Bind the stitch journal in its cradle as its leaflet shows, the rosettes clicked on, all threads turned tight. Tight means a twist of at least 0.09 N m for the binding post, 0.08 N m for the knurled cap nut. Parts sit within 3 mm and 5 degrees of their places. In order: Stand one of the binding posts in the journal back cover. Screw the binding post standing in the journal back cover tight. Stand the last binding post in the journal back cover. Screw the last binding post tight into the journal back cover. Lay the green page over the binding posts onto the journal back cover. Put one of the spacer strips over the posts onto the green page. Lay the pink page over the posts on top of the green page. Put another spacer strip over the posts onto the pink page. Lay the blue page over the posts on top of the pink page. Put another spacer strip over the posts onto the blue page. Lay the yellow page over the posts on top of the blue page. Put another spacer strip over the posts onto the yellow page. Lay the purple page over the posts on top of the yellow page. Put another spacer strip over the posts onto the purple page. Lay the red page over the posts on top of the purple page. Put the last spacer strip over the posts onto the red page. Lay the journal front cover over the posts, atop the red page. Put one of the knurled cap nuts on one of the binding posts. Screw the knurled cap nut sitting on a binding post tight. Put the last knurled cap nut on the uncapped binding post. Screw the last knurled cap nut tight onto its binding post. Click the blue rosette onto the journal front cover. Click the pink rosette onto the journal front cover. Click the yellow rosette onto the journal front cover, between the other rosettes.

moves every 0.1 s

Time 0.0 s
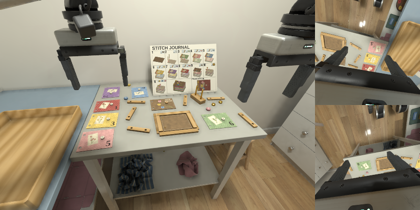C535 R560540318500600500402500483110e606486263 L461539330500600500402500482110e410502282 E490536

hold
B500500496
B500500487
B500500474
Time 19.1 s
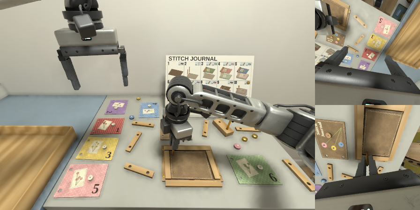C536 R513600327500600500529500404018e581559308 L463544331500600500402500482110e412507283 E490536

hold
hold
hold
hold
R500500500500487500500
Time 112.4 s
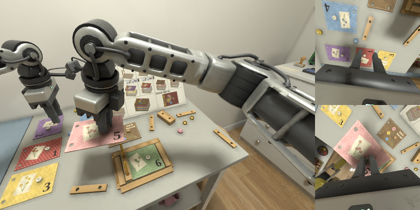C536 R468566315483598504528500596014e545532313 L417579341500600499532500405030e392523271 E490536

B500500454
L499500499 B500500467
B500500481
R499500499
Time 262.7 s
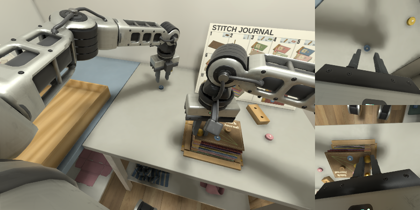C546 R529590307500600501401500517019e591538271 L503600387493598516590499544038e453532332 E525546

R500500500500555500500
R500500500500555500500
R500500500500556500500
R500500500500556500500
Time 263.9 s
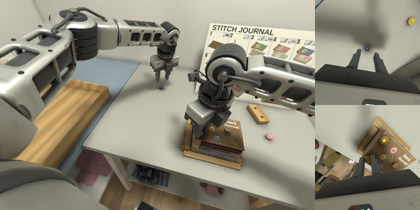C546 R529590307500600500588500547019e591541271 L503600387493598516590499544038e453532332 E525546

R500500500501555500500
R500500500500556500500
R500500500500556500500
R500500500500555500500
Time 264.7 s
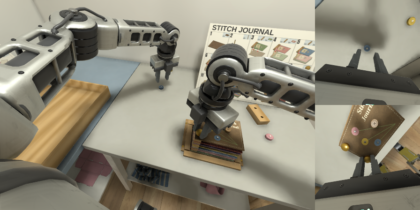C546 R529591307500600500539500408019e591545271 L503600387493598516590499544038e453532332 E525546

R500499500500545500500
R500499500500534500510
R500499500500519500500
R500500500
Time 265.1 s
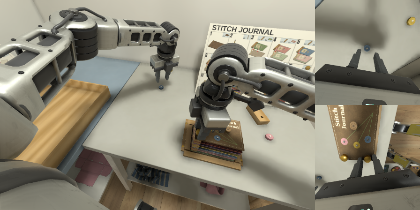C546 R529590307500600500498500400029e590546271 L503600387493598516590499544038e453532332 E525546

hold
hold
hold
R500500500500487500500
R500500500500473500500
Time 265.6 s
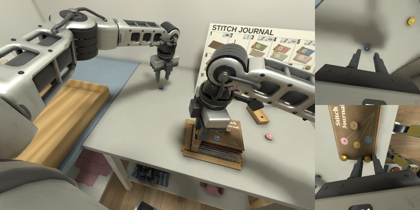C546 R529590307500600500506500400029e590546271 L503600387493598516590499544038e453532332 E525546

R500500500500460500500
R500500500500450500500
R500500500500446500500
R500500500500445500500
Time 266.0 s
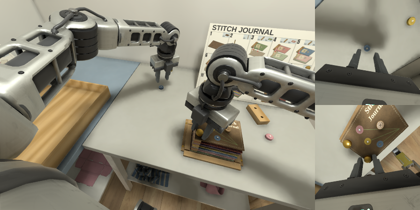C546 R529590307500600500568500427029e591544271 L503600387493598516590499544038e453532332 E525546

R501500500500445500500
R501500500500445500500
R500500500500444500500
R500500500500444500500
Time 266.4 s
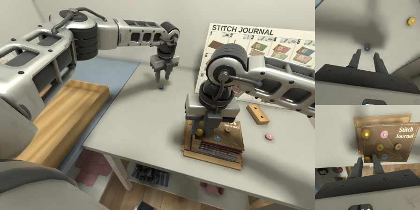C546 R529590307500600500600500501029e591542271 L503600387493598516590499544038e453532332 E525546

R500500500500445500500
R500500500500445500500
R500500500500445500500
R500500500500445500500
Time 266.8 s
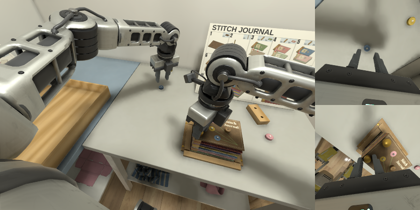C546 R529590307500600500567500574029e591541271 L503600387493598516590499544038e453532332 E525546

R500499500500445500500
R500499500500444500500
R500500500500444500500
R500501500500445500500
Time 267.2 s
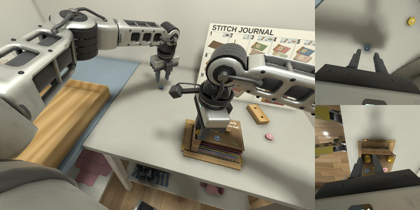C546 R529590307500600500490500600029e591539271 L503600387493598516590499544038e453532332 E525546

R500500500500445500500
R500500500500445500500
R500500500500445500500
R500500500499445500500
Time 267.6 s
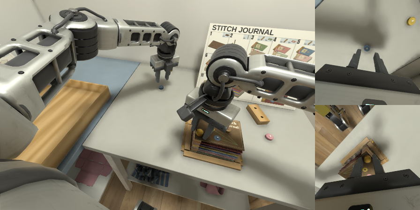C546 R529590307500600501420500561029e591538271 L503600387493598516590499544038e453532332 E525546

R500500500499445500500
R500500500500444500500
R500500500500444500500
R500500500500447500500
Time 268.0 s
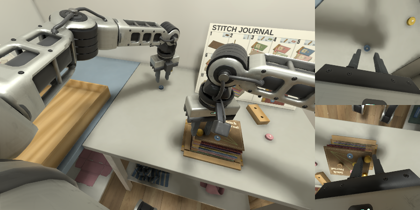C546 R529590307500600500402500482029e591538271 L503600387493598516590499544038e453532332 E525546

R500500500500455500500
R500500500500466500484
R500500500500482500500
R500500500500494500500
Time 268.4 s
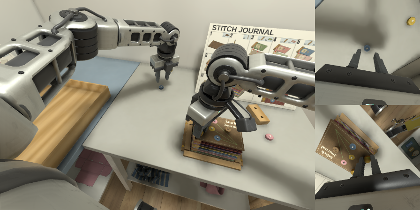C546 R529590307500600500423500436019e591537271 L503600387493598516590499544038e453532332 E525546

hold
R500500500500502500491
R500500500500513500500
R500500500500526500500
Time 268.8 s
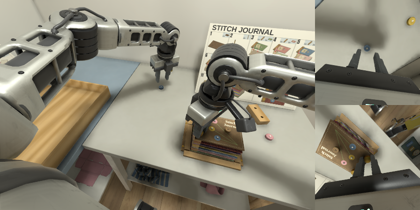C546 R529590307500600500419500442019e591537271 L503600387493598516590499544038e453532332 E525546

R500500500500540500500
R500500500500550500500
R500500500500554500500
R500500500500555500500
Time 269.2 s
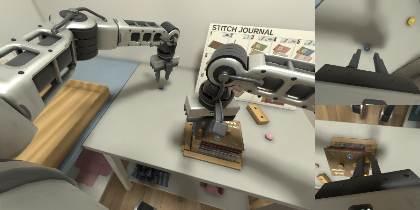C546 R529590307500600500400500507019e591538271 L503600387493598516590499544038e453532332 E525546

R500500501500555500500
R500500501500555500500
R500500500501556500500
R500500500501556500500
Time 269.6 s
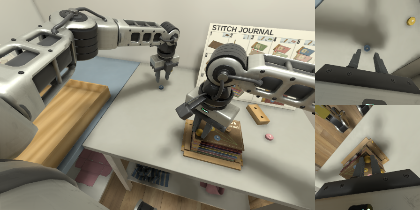C546 R529590307500600500438500578019e591539271 L503600387493598516590499544038e453532332 E525546

R501500500500555500500
R501500500500555500500
R500500500500556500500
R500500500500556500500
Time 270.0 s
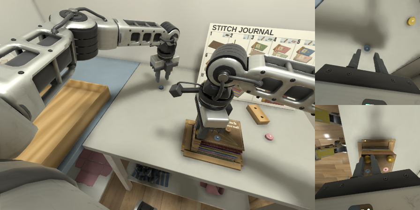C546 R529590307500600500516500599019e591540271 L503600387493598516590499544038e453532332 E525546

R500500500500555500500
R500500500500555500500
R501500500500555500500
R501500500500555499500
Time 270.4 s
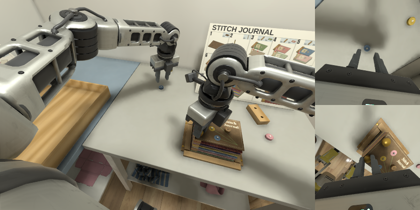C546 R529590307500600500583500556019e591541271 L503600387493598516590499544038e453532332 E525546

R500500500500555499500
R500500500500556500500
R500500500500556500500
R500499500500555500500
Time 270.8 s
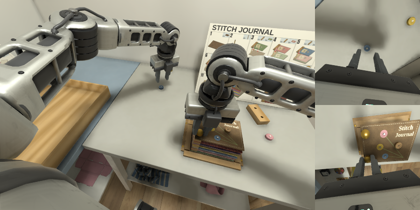C546 R529590307500600500597500476019e591543271 L503600387493598516590499544038e453532332 E525546

R500499500500556500500
R500500500500556500500
R501500500500556499500
R501500500500555499500
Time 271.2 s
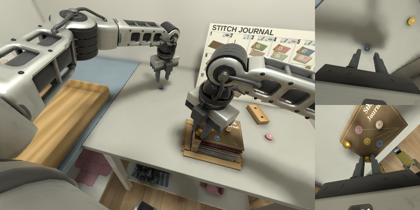C546 R529590308500600500549500413019e591544271 L503600387493598516590499544038e453532332 E525546

R500500499500546500500
R499500499500535501500
R500500500500520500500
hold
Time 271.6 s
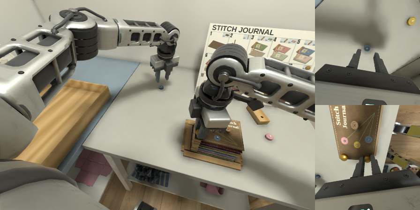C546 R529590307500600500500500400019e590545271 L503600387493598516590499544038e453532332 E525546

hold
L500502500499505501500
L500504500499510501500
L499508501500518500500
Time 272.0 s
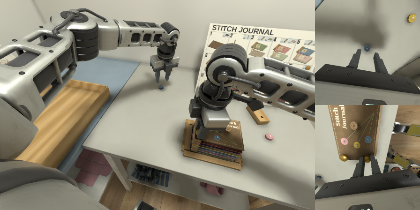C546 R529590307500600500500500400019e590545271 L503601387493599516593501537038e453532332 E525546

L498510502500525500500
L498510502500526500500
L499509502500523500500
L499506501500516500500
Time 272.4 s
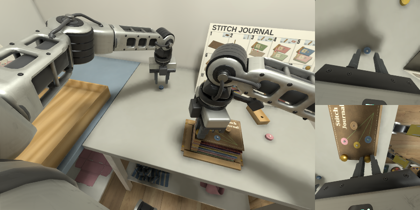C546 R529590307500600500500500400019e590545271 L503605387499599517600501502038e450534332 E525546

L499504501500509499500
L500507501500504499500
L500510501
L501512502
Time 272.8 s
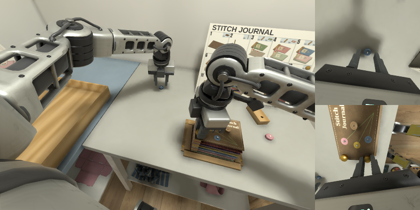C546 R529590307500600500500500400019e590545271 L502608388501599517600500493038e449536332 E525546

L500511502
L500510501
L500506502
L500503501
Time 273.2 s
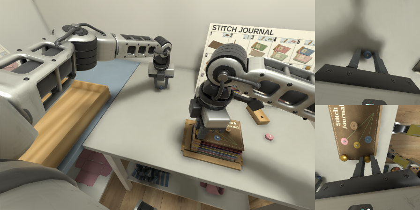C546 R529590307500600500500500400019e590545271 L502612389501599517600500493038e451539332 E525546

hold
hold
R500500500500501500510 L500500500500500500462
hold
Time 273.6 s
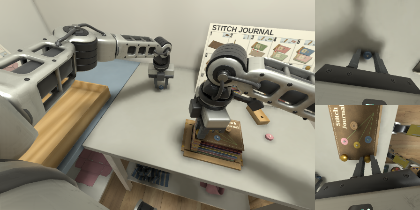C546 R529590307500600500499500400028e590545271 L502612389501599517600500493026e451539332 E525546

hold
hold
hold
hold
R500493500 L501492500
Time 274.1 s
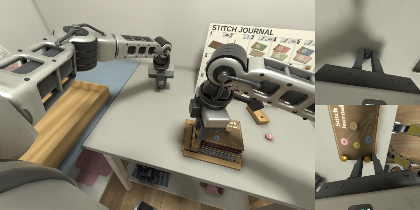C546 R529590307500600500499500400029e590545271 L502612389501599517600500493022e451539332 E525546

R502484500 L501482498
R509474501e507480498 L504468490
R520470502500501500500e515468493 L508460480e489472500
R537482505e525473483 L515460466500501501500
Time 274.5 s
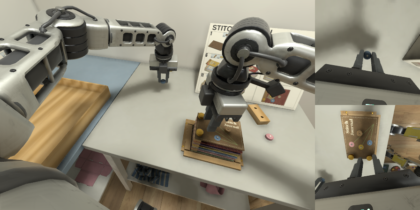C546 R535579308500600501498501400029e594537270 L505598383502598518600500493022e447531332 E525546

R552500507499501500509e530491475 L520467454
R558510508499502501500 L523472448
R559512508500502500500 L524473447
R558512507500502500500 L524477445499501500500
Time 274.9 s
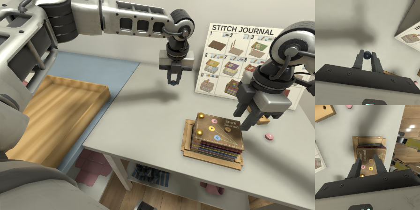C546 R560583311500600500496500400038e606536258 L515585360501598518600500492022e445521331 E525546

R558512507500502500500 L525482443
R558512508 L526490442
R558513508500501499500 L526497442
R556513507500502499500 L526503441499501500500
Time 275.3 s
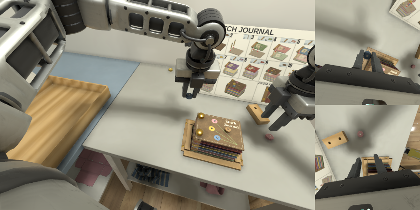C546 R585589315499600499493499400038e612538249 L526582335501598518600500491022e453516330 E525546

R550514507 L526506442
R534520505500501500500 L525508443e536495493
R519525502 L524507446
R507521501 L520506454500501500500
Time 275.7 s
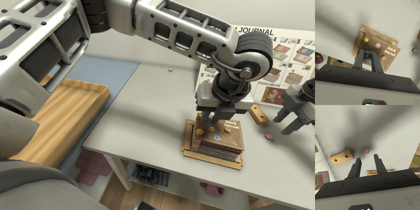C546 R598598316499600499492499400038e614541246 L536585311501598517600501490022e468515327 E525546

R501513501 L516505463
R499506501 L511504475
L506502485
L503501494
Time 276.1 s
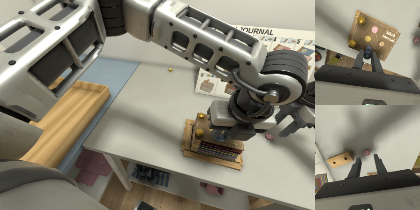C546 R598600316499600499492499400038e613543246 L540586302501598517599501490022e477515324 E525546

hold
hold
L500500500
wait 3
L501502505
L502504510
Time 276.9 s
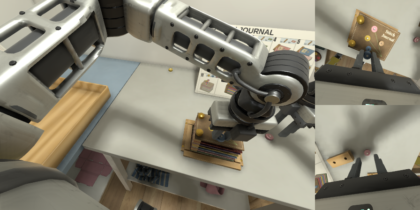C546 R598600316499600499492499400038e613543246 L541586302501598517599501490022e477515324 E525546

L502506510499500499500
L502507505
L501507502
L500506501
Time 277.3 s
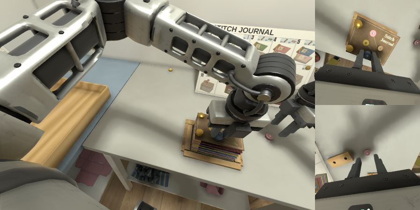C546 R598600316499600499492499400038e614543246 L541589305502599516599500490022e477517325 E525546

L500505500
L500504500
L500504500
L500504500
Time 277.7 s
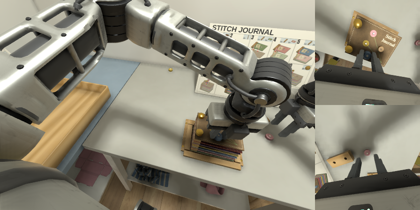C546 R598600316499600499492499400038e613543246 L541591305502599517599500490022e477518325 E525546

L500506500
L500508500
L500509501
L499511501
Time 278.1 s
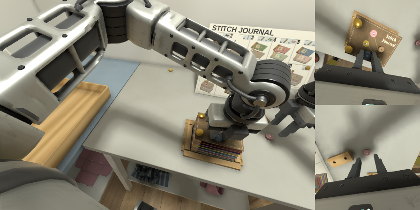C546 R598600317500600500492500400038e614543246 L542591305502598517599499490022e477519325 E525546

hold
hold
L500508500
L500505500
L500502500
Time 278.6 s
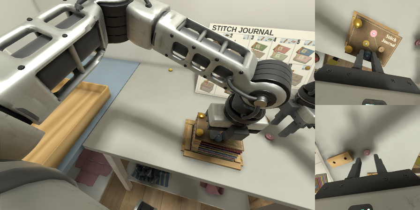C546 R598600317500600499492499400038e614543246 L542591305502598517599500490022e477519325 E525546

L500500500
L500499500
hold
hold
hold
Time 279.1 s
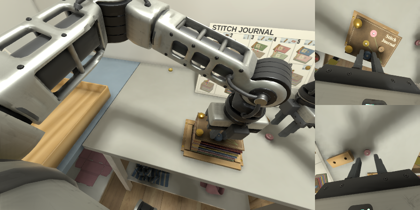C546 R598600316499600499492499400038e613543246 L541591305502599516599500490022e477518325 E525546

R500502500500494500500
R500504500501486499500
R500508500501475499500
R500511500500466500500
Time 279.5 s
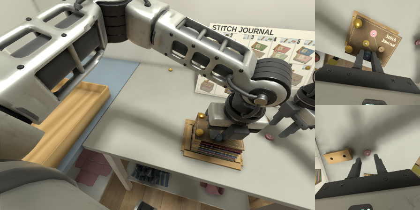C546 R598602316500600500513500401038e614543246 L541591305502599516599500490022e477518325 E525546

R500511500499466500500
R500509501500470500500
R500506500500479500500
R500505500500487500500
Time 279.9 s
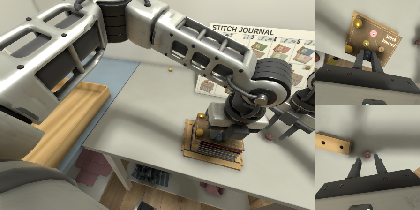C546 R598606317500600500554500416038e613545246 L541591305502599517599500490022e477518325 E525546

R500507500500494500500
R500510500
R500512500
R500512500
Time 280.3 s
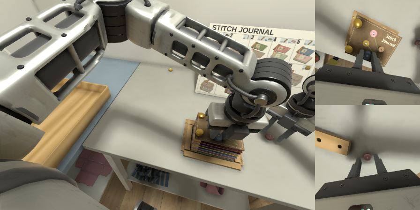C546 R598610317500600500558500419038e613546247 L541591305502599517599500490022e477518325 E525546

R500509500
R500506500
R500503500
hold
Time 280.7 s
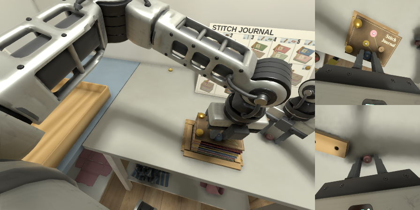C546 R598612317500600500558500418038e612547247 L541591305502599517599500490022e477518325 E525546

R500500500
R500500500500500500462 L500500500500500500510
L500500500500500500509
hold
